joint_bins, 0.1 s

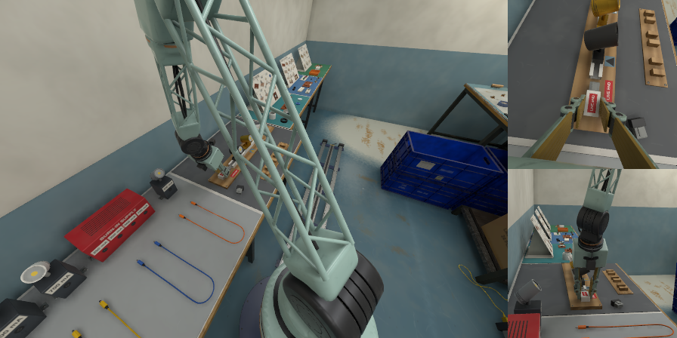R joints -9 37 128 -80 23 145, 686 -31 51, 22 -36 -91, -86 -52 0, 35. Torso joints 66. Base. Head -32 45. Camera 49 167 716, 60 -38 -70, -53 -85 0

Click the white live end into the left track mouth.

130 129 127 127 127 126 0 128 128 128 128 128 128
